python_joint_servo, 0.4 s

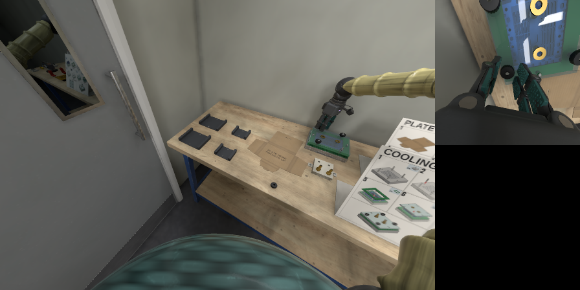R joints 127 45 22 71 -50 -65 -28, 843 -589 83, 0 0 -100, -51 86 0, 35. Torso joints 595. Base. Camera 132 2 597, 72 3 -70, 4 -100 0
arm.servo_j([2.212, 0.778, 0.391, 1.246, -0.869, -1.139, -0.493])
arm.gripper.move(0.035)
torso.move(0.595)
base.move(0.000, 0.000, 0.000)

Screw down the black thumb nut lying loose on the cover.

arm.servo_j([2.181, 0.822, 0.486, 1.243, -0.950, -1.184, -1.105])
arm.gripper.move(0.018)
